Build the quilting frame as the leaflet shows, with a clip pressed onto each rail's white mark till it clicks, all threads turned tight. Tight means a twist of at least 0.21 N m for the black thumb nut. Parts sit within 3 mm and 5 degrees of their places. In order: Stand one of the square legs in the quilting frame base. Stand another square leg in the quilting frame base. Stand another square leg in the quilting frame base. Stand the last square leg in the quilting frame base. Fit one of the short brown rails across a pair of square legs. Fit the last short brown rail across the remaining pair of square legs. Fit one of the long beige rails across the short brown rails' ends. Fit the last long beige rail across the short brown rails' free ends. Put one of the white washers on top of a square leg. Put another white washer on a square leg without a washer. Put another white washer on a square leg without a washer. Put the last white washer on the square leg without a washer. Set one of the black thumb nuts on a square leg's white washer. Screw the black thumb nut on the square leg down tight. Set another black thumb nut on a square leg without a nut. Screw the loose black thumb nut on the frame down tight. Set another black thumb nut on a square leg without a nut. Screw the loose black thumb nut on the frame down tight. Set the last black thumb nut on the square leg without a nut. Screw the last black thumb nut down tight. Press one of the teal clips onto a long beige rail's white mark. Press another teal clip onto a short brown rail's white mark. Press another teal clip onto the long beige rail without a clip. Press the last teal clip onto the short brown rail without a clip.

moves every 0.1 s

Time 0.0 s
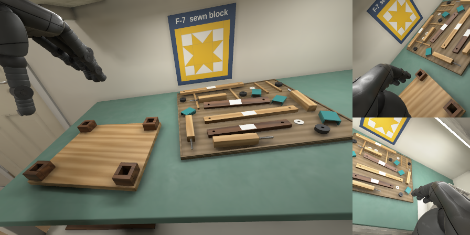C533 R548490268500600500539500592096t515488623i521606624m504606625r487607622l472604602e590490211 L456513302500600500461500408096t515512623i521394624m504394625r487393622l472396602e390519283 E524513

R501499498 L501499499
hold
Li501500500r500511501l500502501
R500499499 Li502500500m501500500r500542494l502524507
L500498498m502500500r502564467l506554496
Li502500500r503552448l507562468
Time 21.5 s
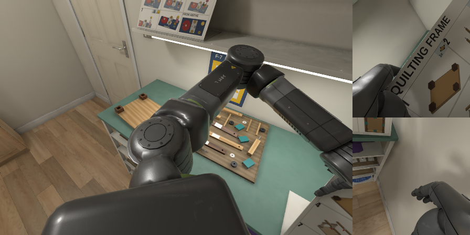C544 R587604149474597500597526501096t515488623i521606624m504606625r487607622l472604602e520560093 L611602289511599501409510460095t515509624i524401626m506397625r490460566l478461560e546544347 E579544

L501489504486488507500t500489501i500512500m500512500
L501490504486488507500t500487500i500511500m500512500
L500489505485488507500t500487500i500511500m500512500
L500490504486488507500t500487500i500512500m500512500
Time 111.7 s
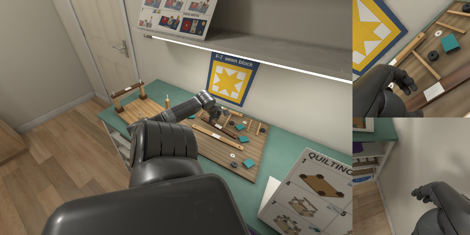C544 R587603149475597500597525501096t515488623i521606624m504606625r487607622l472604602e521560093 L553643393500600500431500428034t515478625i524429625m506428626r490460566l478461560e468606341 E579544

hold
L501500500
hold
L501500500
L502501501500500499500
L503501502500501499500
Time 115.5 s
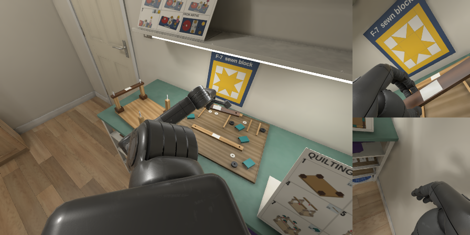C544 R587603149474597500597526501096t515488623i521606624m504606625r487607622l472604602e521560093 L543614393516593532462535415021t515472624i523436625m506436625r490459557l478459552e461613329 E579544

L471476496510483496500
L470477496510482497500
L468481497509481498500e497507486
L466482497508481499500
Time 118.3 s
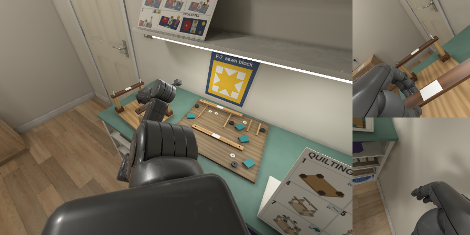C544 R587603149474597500597526501096t515488623i521606624m504606625r487607622l472604602e521560093 L466611390484596523569528433021t515472624i523436625m506436625r490458556l478458551e461623311 E579544

L499501502493500492500
hold
hold
hold
L501505501498500498500e498499499
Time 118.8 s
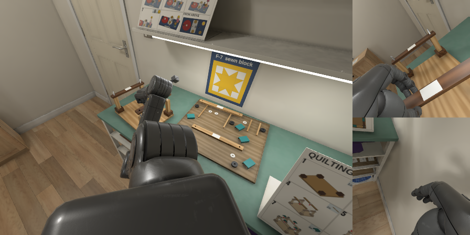C544 R587603149474597500597526501096t515488623i521606624m504606625r487607622l472604602e521560093 L466611390491598517571519432021t515472624i523436625m506436625r490458556l478458551e463622314 E579544

L500512501496500496500t500483495m500507498r500499499
L499515501495500495500
L500515501495500495500
L500512501496500496500
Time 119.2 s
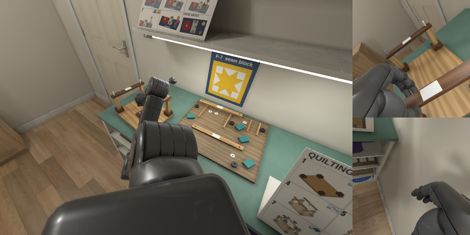C544 R587603149474597500597526501096t515488623i521606624m504606625r487607622l472604602e521560093 L466617390497599511572510431021t514471624i523436625m506435625r490457556l478458551e464623313 E579544

L501509501497500497500
L501504501
Lt502484495
hold
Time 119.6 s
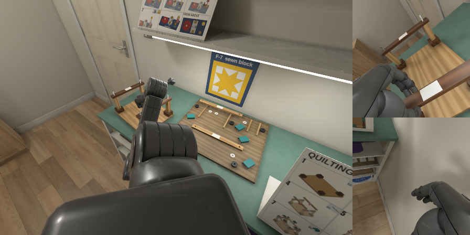C544 R587603149474597500597526501096t515488623i521606624m504606625r487607622l472604602e521560093 L466619391499600508572506431021t514471624i523435625m506435625r490457556l478458550e465624313 E579544

hold
Lt501492498i500505499m500504499
Lt499500500i500501500m500501500
Lt500501500i500499500m500499500
Lt500501500i500498500m500498500
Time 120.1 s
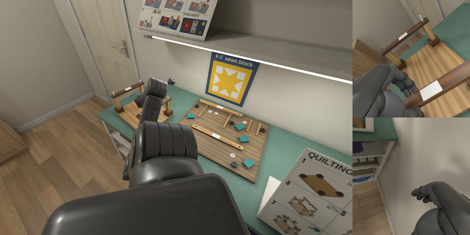C544 R587603149474597500597526501096t515488623i521606624m504606625r487607622l472604602e521560093 L466619391499600508572506431023t514473624i524435626m506435626r490457556l478458550e465624313 E579544

Lt500501500i500497500m500497500
Lt500502500i500497500m500497500
Lt500505500i500496500m500495500r500501504l500501503
Lt501504500m500497500r500501503
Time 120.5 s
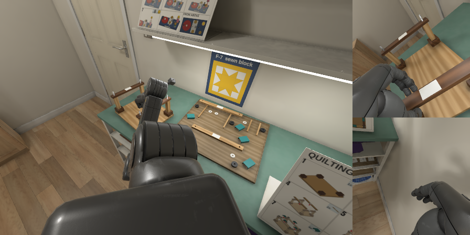C544 R587603149474597500597526501096t515488623i521606624m504606625r487607622l472604602e521560093 L466620391499600508572506431028t514474624i524432626m506431626r490457556l478458551e465624313 E579544

Lr500502507l501502506
Lr500501504l501501503
L501498500503500503500
L502494499508500508500r500500502l500500502
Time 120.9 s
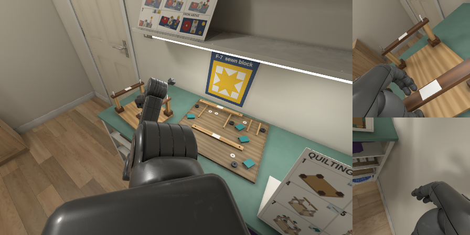C544 R587603149475597500597525501096t515488623i521606624m504606625r487607622l472604602e521560093 L466619391498600509572508431034t515478624i524429626m506429626r490459562l479460556e465624312 E579544

L503490498511500512500l500500503
L503487498511500512500r500500502l500500502
L511486502508502509500r500500502l500500502
L524485508503506504500e500496513
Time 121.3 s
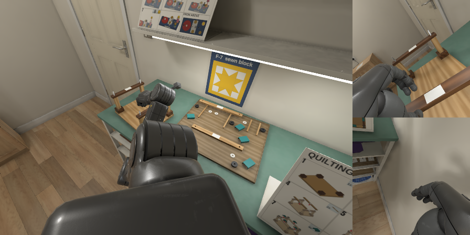C544 R587603149474597500597526501096t515488623i521606624m504606625r487607622l472604602e521560093 L466615390484596522569527433034t515478624i524429626m506429626r490459564l478460558e462624309 E579544

L538487514499510500500e507494524
L548492518497514498500r500501501e512494527
L553497520497516498500e516495526
L554500520497518498500e516495524
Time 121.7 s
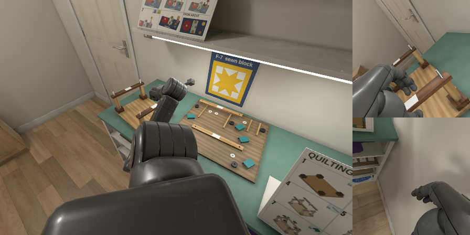C544 R588603149474597500597526501096t515488623i521606624m504606625r487607622l472604602e521560093 L484611397488596524556526421034t515478624i524429626m506429626r490460566l478460559e467622319 E579544

L553501519496519498500e516495522
L551502519496519498500e515494520
L550503519496519499500e515493519
L549503518496519499500e514492519
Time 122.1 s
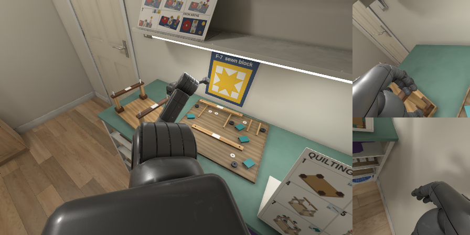C544 R587603149475597500597525501096t515488623i521606624m504606625r487607622l472604602e521560093 L503612403495598521537521410034t515478624i524429626m506429626r490460566l478460559e473619328 E579544

L548504517496520499500e514492518
L547505517496519499500e514491517
L547506517496519499500e514490518
L548506518496520500500
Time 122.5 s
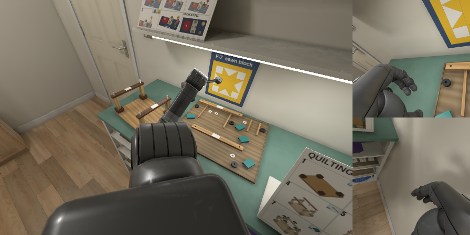C544 R587603149475597500597525501096t515488623i521606624m504606625r487607622l472604602e521560093 L524614411501599515508514401034t515478624i524429626m506429626r490460566l478460559e479615335 E579544

L547508517496520500500
L548508518496520500500
L548511518497519500500
L550513518497519501500
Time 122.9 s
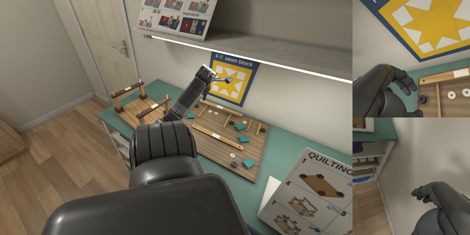C544 R587603149475597500597525501096t515488623i521606624m504606625r487607622l472604602e521560093 L543618418503600508481509402034t515478624i524429626m506429626r490460566l478460559e487609343 E579544

L550517518497519501500
L550519518497518501500
L548525517497517501500
L543530515498516501500
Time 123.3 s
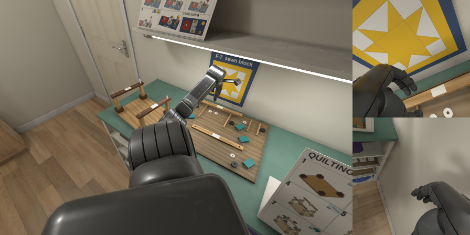C544 R587603149475597500597525501096t515488623i521606624m504606625r487607622l472604602e520560093 L563626424501600502457503410034t515478624i524429626m506429626r490460566l478460559e498602350 E579544

L532532511498513500500
L520530506499509500500
L510522503500505500500
L504511500
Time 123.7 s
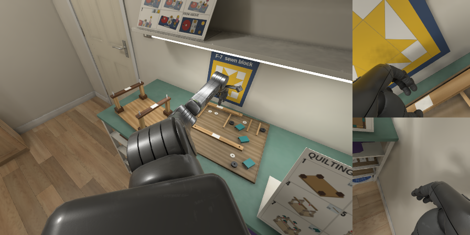C544 R587603149474597500597526501096t515488623i521606624m504606625r487607622l472604602e520560093 L572638427500600500445500417034t515478624i524429626m506429626r490460566l478460559e506600350 E579544

hold
hold
hold
L501500500500501500500
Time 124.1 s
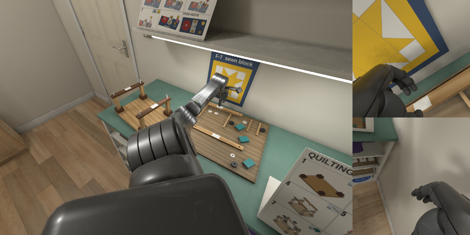C544 R587603149474597500597526501096t515488623i521606624m504606625r487607622l472604602e520560093 L572639427500600501445501417034t515478624i524429626m506429626r490460566l478460559e506600350 E579544

hold
L500503499
L500509498
L500515498
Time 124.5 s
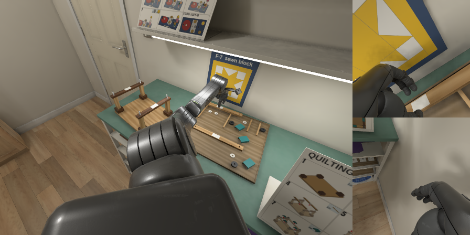C544 R587603149474597500597526501096t515488623i521606624m504606625r487607622l472604602e520560093 L572641427500600500444501417034t515478624i524429626m506429626r490460566l478460559e506601350 E579544

L501515499
L501513500
L501511500
L500507499
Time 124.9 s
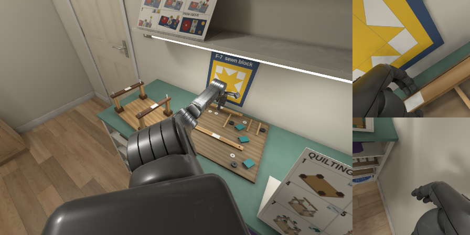C544 R587603149474597500597526501096t515488623i521606624m504606625r487607622l472604602e520560093 L572647427500600500444500417034t515478624i524429626m506429626r490460566l478460559e507602349 E579544

L500503499
hold
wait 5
Lt500495500i500506500m500506500
hold
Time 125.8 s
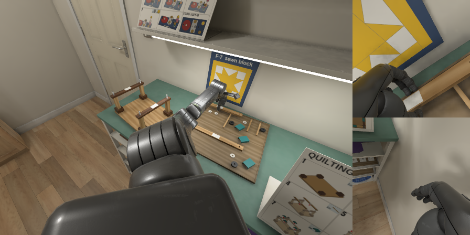C544 R587603149474597500597526501096t515488623i521606624m504606625r487607622l472604602e520560093 L572647427500600501444501417029t515476624i524432626m506432626r490460566l478460559e507602348 E579544

Lt500495500i500506499m500506499
Lt500496500i500507499m500506499
Lt500501500i500501500m500503500
Lt500494499i499503500m500503499r500500499
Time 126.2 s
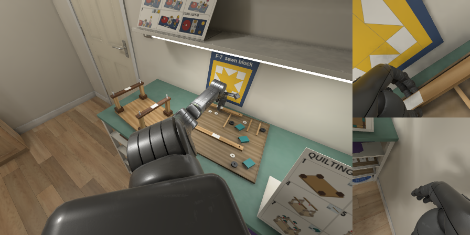C544 R587603149474597500597526501096t515488623i521606624m504606625r487607622l472604602e520560093 L572647427500600501444501417024t515475625i524436626m506436626r490460566l478460559e507602348 E579544

Lt501487497i499504499m500504498r500500497l501500498
Lt502482495i499507498m499506497
L500495499t502484495r500500497l501499497
L500488499t501484495i499509497m499509497r500500497
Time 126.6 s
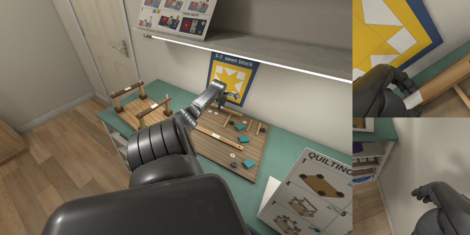C544 R587603149474597500597526501096t515488623i521606624m504606625r487607622l472604602e520560093 L572647427500600500444500417021t515472624i524436626m506436625r490460563l479460557e506602348 E579544

L500479500m500509497r500500497l500500498
L499472499502501499500r500500497l500500498
L494463500504501497500
L485456500506501496500r500500497l500499498
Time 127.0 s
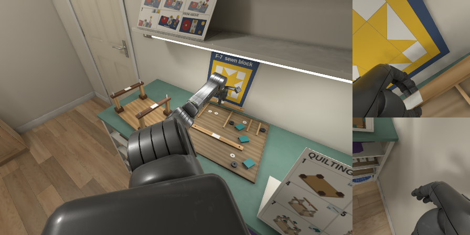C544 R587603149474597500597526501096t515488623i521606624m504606625r487607622l472604602e520560093 L570634427503600504443505418021t515472624i524436625m506436625r491460560l479460554e503601350 E579544

L474453500506502496500
L465455501506502495500
L458462502506502495500r499499499l500499498
L453468502506502496500
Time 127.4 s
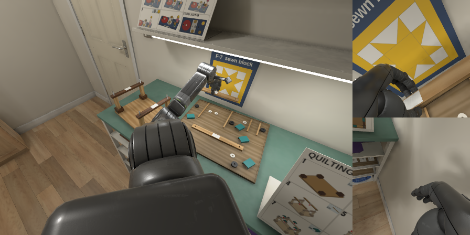C544 R587603149474597500597526501096t515488623i521606624m504606625r487607622l472604602e520560093 L556617428510599513442517420021t515472624i524436625m506436625r490460557l478458552e490602350 E579544

L450473502505503497500
L449477503504503497500r500499499l500500499
L448481504503503498500
L446484504502503499500
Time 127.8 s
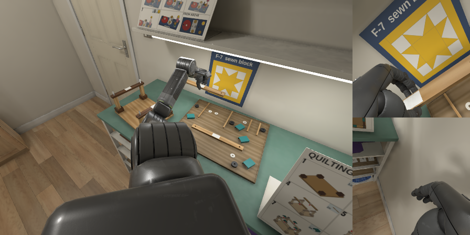C544 R587603149475597500597525501096t515488623i521606624m504606625r487607622l472604602e521560093 L535608430515597519440524424021t515472624i524436625m506436625r490459557l478458551e478604346 E579544

L445487504r500498499
L445489504500502501500
L445491504498503502500
L445492504497503503500
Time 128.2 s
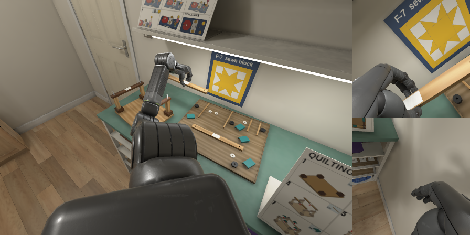C544 R587603149475597500597525501096t515488623i521606624m504606625r487607622l472604602e521560093 L512604432515597517436523426021t515472624i524437625m506436625r490457556l478458551e470603344 E579544

L445494505496502503500
L446496505495502504500
L445498505494502505500
L446499505494502506500
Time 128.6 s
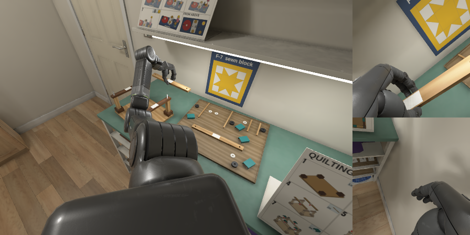C544 R587603149475597500597525501096t515488623i521606624m504606625r487607622l472604602e521560093 L489603434510599510433514427021t515472624i524437625m506436625r490457556l478458551e464597346 E579544

L446502504494502506500
L449504504494502506500
L456508503495501506500
L469510503496501506500
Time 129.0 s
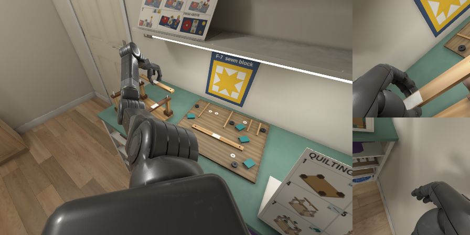C544 R588603149475597500597525501096t515488623i521606624m504606625r487607622l472604602e521560093 L470606436503600502431504428021t515472624i524437625m506436625r490457556l478458551e459588349 E579544

L482510501497501504500
hold
hold
hold
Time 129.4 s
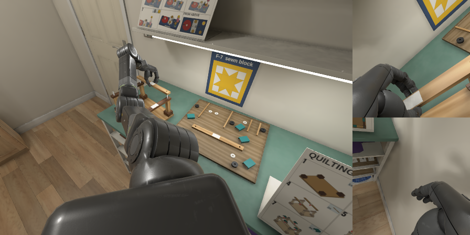C544 R588603149474597500597526501096t515488623i521606624m504606625r487607622l472604602e521560093 L466609436501600500430501428021t515472624i524436625m506436625r490457556l478458551e458586350 E579544

L501499499500499501500
hold
L502501500502499501500
L503504500503498501500
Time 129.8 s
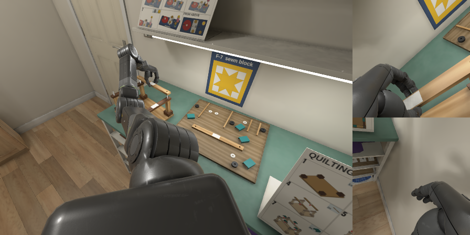C544 R588603149475597500597525501096t515488623i521606624m504606625r487607622l472604602e521560093 L466609436500600501431501427021t515472624i524436625m506436625r490457556l478458551e458586349 E579544

L502506499
L501505499
L501504499
L502503499
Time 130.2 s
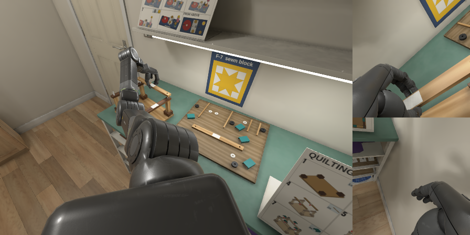C544 R588603149475597500597525501096t515488623i521606624m504606625r487607622l472604602e521560093 L466612436499600502432501427021t515472624i524437625m506436625r490457556l478458551e458589348 E579544

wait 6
L501498499
hold
Lt502484496
hold
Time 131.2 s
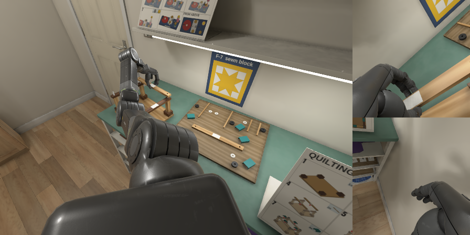C544 R588603149475597500597525501096t515488623i521606624m504606625r487607622l472604602e521560093 L466612436500600502432501427021t515472624i524436625m506436625r490457556l478458551e458589348 E579544

hold
L502505499
L502511499
L501513499
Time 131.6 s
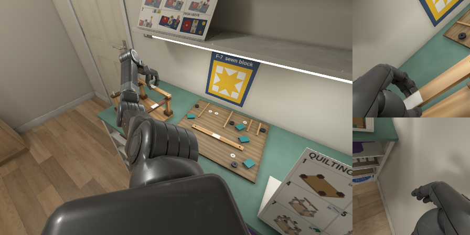C544 R588603149475597500597525501096t515488623i521606624m504606625r487607622l472604602e521560093 L467614436500600502432502427021t515473624i524437625m506436625r490457556l478458551e458590347 E579544

L501509499
hold
L502500499
L501500499
hold
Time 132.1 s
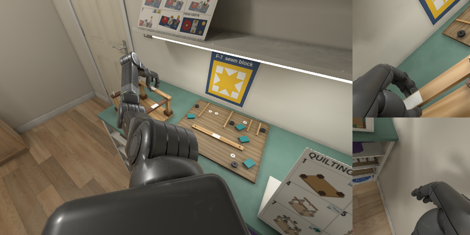C544 R588603149475597500597525501096t515488623i521606624m504606625r487607622l472604602e521560093 L467617436500600503432502427021t515473624i524437625m506436625r490457556l478458551e459591347 E579544

hold
Lt501492498i499504499m500504498
Lt500501500i500501500m500501500
Li500499500m500499500
Lt500501500i500498500m500498500
Lt500501500i500497500m500497500
Lt500503500i500497500m500497500
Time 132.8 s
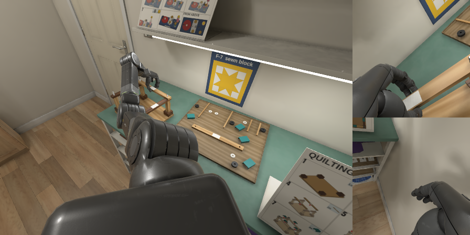C544 R588603149475597500597525501096t515488623i521606624m504606625r487607622l472604602e521560093 L466617436500600502432501427026t515475624i524434625m507434626r490457556l478458551e459591347 E579544

Lt500505500i500495500m500494500r500501504l501502502
Lt500503500l501502503
Lt500501500i500497500m500497500r500502507l501502506
hold
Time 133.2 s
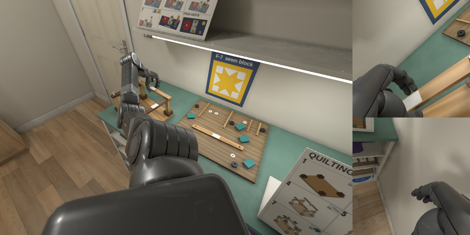C544 R588603149475597500597525501096t515488623i521606624m504606625r487607622l472604602e521560093 L466617436500600502432501427034t515478624i524429625m507429626r490459561l479461556e459591347 E579544

L502493499r500500503
L502483499r500500502l500500502
L509476494502500499500r500500502l500500502
L522476483504500497500
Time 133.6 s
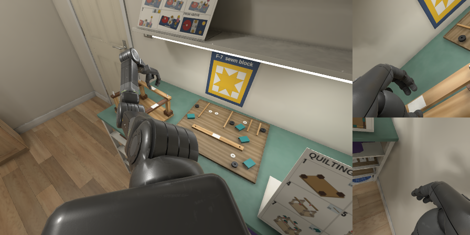C544 R588603149475597500597525501096t515488623i521606624m504606625r487607622l472604602e521560093 L468612435500600503432503427034t515478624i524429625m507429626r490459564l479461558e458590347 E579544

L534483472505499495500r500500502
L543489465506498494500r500501501l500500501
L548494463506498494500
L549497462505498494500
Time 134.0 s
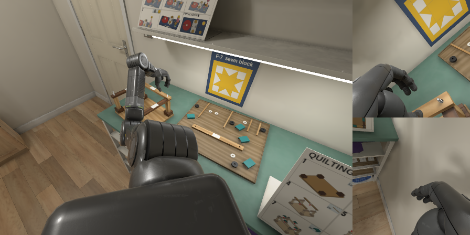C544 R588603149475597500597525501096t515488623i521606624m504606625r487607622l472604602e521560093 L486607421508599513435515426034t515478624i524429625m507429626r490460566l478461560e460604338 E579544

L548499463505499494500
L549501462504498495500
L549503464503498496500
L549505464502498497500
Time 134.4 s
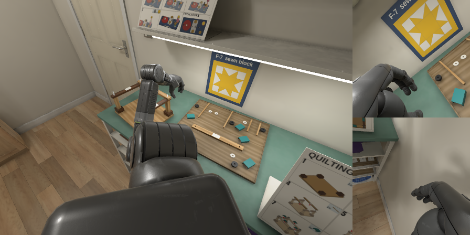C544 R587603149475597500597525501096t515488623i521606624m504606625r487607622l472604602e521560093 L505607407513597519438523425034t515478624i524429625m507429626r490460566l478461560e465616327 E579544

L549507464501498498500
L548508465500498499500
L548510466498498500500
L548513465497498502500
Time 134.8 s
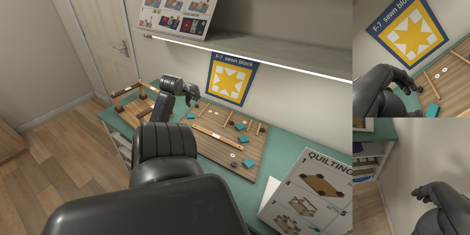C544 R587603149475597500597525501096t515488623i521606624m504606625r487607622l472604602e521560093 L524611392513597519441523423034t515478624i524429625m507429626r490460566l478461560e472623320 E579544

L548516466496498503500
L547518467495498503500
L545523469493498504500
L543527471493499504500
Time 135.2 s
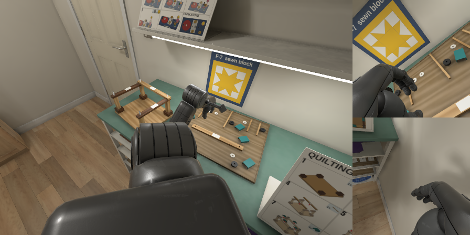C544 R587603149474597500597526501096t515488623i521606624m504606625r487607622l472604602e521560093 L540618380508599514442516420034t515478624i524429625m507429626r490460566l478461560e479627316 E579544

L539534474493499505500
L533540478493499505500
L524541484493499504500
L514536491494499503500
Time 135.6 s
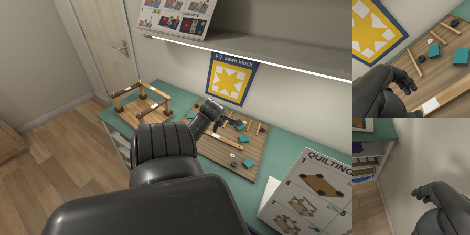C544 R587603149474597500597526501096t515488623i521606624m504606625r487607622l472604602e520560093 L553635370501600503443503418034t515478624i524429625m507429626r490460566l478461560e485630311 E579544

L507525497496499502500
L503512500
L501503501499500501500
hold
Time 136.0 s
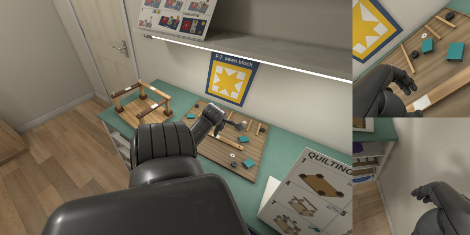C544 R587603149475597500597525501096t515488623i521606624m504606625r487607622l472604602e520560093 L554640369499600500444500417034t515478624i524429625m507429626r490460566l478461560e486631309 E579544

hold
hold
hold
L501500501
L501501502
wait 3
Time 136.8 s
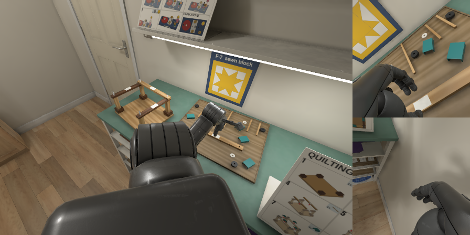C544 R587603149474597500597525501096t515488623i521606624m504606625r487607622l472604602e520560093 L554640370499600500443500418034t515478624i524429625m507429626r490460566l478461560e486630310 E579544

L501507501500500499500
L501514501
L500518501500500499500
L500516501
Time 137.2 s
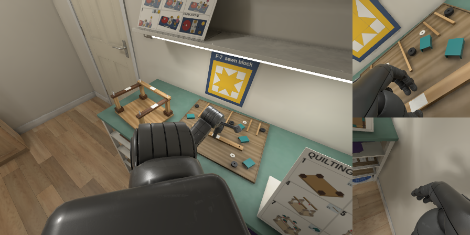C544 R587603149474597500597526501096t515488623i521606624m504606625r487607622l472604602e520560093 L554645370500600500443501418034t515478624i524429625m507429626r490460566l478461560e485631307 E579544

L500513501
L501510500
L502506500
hold
